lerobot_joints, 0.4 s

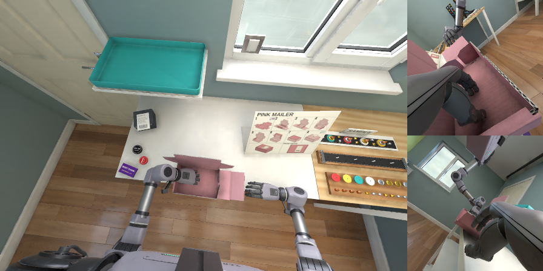R joints -13 26 57 -74 98 46, 228 -242 827, 0 70 -71, 0 71 70, 40, tips 15 19 124, 23 74 125, 5 74 125, -13 75 122, -34 75 109. L joints -18 4 97 -139 80 83, 254 92 797, 2 0 -100, 0 100 0, 41, tips 16 -19 124, 23 -74 125, 5 -74 125, -13 -74 121, -34 -75 109. Torso joints 637. Base. Head 7 69. Camera 215 7 1644, 36 4 -93, 12 -99 0
{"right_j1.pos": -12.6, "right_j2.pos": 26.1, "right_j3.pos": 56.7, "right_j4.pos": -73.8, "right_j5.pos": 98.4, "right_j6.pos": 45.6, "right_grip.pos": 41, "right_thumb_x.pos": 15.2, "right_thumb_y.pos": 19.4, "right_thumb_z.pos": 124.4, "right_index_x.pos": 22.9, "right_index_y.pos": 74.1, "right_index_z.pos": 125.2, "right_middle_x.pos": 5.0, "right_middle_y.pos": 74.2, "right_middle_z.pos": 125.0, "right_ring_x.pos": -13.3, "right_ring_y.pos": 74.8, "right_ring_z.pos": 121.7, "right_little_x.pos": -34.0, "right_little_y.pos": 75.4, "right_little_z.pos": 109.3, "left_j1.pos": -18.2, "left_j2.pos": 3.9, "left_j3.pos": 97.1, "left_j4.pos": -138.5, "left_j5.pos": 80.1, "left_j6.pos": 83.0, "left_grip.pos": 42, "left_thumb_x.pos": 16.0, "left_thumb_y.pos": -18.6, "left_thumb_z.pos": 124.4, "left_index_x.pos": 22.9, "left_index_y.pos": -74.0, "left_index_z.pos": 125.1, "left_middle_x.pos": 5.0, "left_middle_y.pos": -74.2, "left_middle_z.pos": 125.3, "left_ring_x.pos": -13.2, "left_ring_y.pos": -74.4, "left_ring_z.pos": 121.4, "left_little_x.pos": -33.9, "left_little_y.pos": -74.7, "left_little_z.pos": 109.1, "t1.pos": 637.2, "forward.pos": 0.0, "left.pos": 0.0, "turn_left.pos": 0.0, "pan.pos": 6.9, "tilt.pos": 68.8}

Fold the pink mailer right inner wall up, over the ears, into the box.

{"right_j1.pos": -12.4, "right_j2.pos": 25.3, "right_j3.pos": 57.3, "right_j4.pos": -73.7, "right_j5.pos": 98.5, "right_j6.pos": 46.4, "right_grip.pos": 47, "right_thumb_x.pos": 15.2, "right_thumb_y.pos": 15.4, "right_thumb_z.pos": 124.4, "right_index_x.pos": 22.9, "right_index_y.pos": 78.1, "right_index_z.pos": 125.2, "right_middle_x.pos": 5.0, "right_middle_y.pos": 78.2, "right_middle_z.pos": 125.0, "right_ring_x.pos": -13.3, "right_ring_y.pos": 77.8, "right_ring_z.pos": 121.7, "right_little_x.pos": -35.0, "right_little_y.pos": 78.4, "right_little_z.pos": 109.3, "left_j1.pos": -18.1, "left_j2.pos": 4.0, "left_j3.pos": 95.9, "left_j4.pos": -137.9, "left_j5.pos": 79.3, "left_j6.pos": 82.1, "left_grip.pos": 41, "left_thumb_x.pos": 13.0, "left_thumb_y.pos": -20.6, "left_thumb_z.pos": 124.4, "left_index_x.pos": 22.9, "left_index_y.pos": -75.0, "left_index_z.pos": 126.1, "left_middle_x.pos": 5.0, "left_middle_y.pos": -74.8, "left_middle_z.pos": 124.9, "left_ring_x.pos": -13.2, "left_ring_y.pos": -74.8, "left_ring_z.pos": 121.2, "left_little_x.pos": -33.8, "left_little_y.pos": -74.9, "left_little_z.pos": 109.1, "t1.pos": 636.6, "forward.pos": 0.0, "left.pos": 0.0, "turn_left.pos": 0.0, "pan.pos": 7.0, "tilt.pos": 68.8}
